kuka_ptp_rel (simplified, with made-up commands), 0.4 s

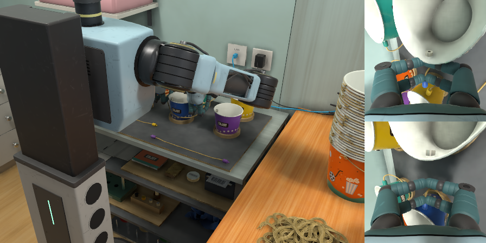R joints 63 33 -88 107 -148 79 76, 513 -88 75, 53 -4 -85, -85 -7 -53, 0, tips 19 -3 109, 19 6 110, -19 6 109, -19 -5 109. L joints 80 31 -106 108 -141 73 -85, 511 78 84, 56 3 -83, -83 -5 -56, 0, tips 19 4 109, 19 -7 110, -19 -7 110, -19 7 110. Torso joints 646. Base. Camera -578 -630 707, 75 44 -50, 51 -86 1

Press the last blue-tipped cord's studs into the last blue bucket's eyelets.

R: PTP_REL {A1 -0.09, A2 1.03, A3 0.00, A4 0.63, A5 -0.05, A6 -0.37, A7 -0.18}
R: SET_thumb({thumb_x 0.0, thumb_y -0.8, thumb_z 1.6})
R: SET_index({index_x 0.0, index_y 1.9, index_z 2.5})
R: SET_middle({middle_x 0.0, middle_y 2.0, middle_z 2.3})
R: SET_ring({ring_x 0.0, ring_y -2.1, ring_z 2.5})
L: PTP_REL {A1 0.11, A2 0.67, A3 -0.04, A4 0.36, A5 -0.05, A6 -0.27, A7 -0.14}
L: SET_index({index_x 0.0, index_y 0.9, index_z -0.7})
